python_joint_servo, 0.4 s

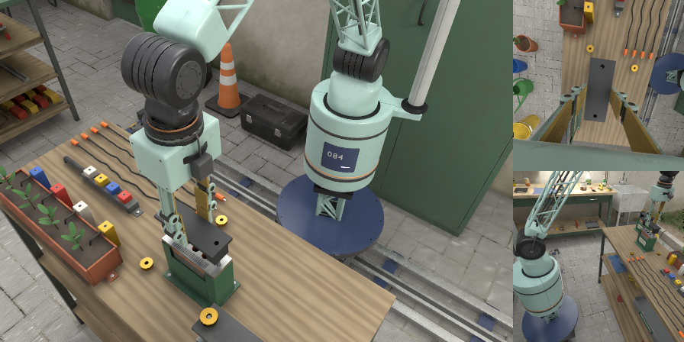R joints 16 32 85 0 63 -86, 816 -230 1067, 0 0 -100, -94 35 0, 56. Torso joints 23. Base. Camera 1239 35 1695, -67 -21 -71, -30 95 0
arm.servo_j([0.284, 0.554, 1.489, -0.004, 1.100, -1.495])
arm.gripper.move(0.056)
torso.move(0.023)
base.move(0.000, 0.000, 0.000)

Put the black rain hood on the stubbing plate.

arm.servo_j([0.284, 0.576, 1.523, -0.003, 1.046, -1.495])
arm.gripper.move(0.044)
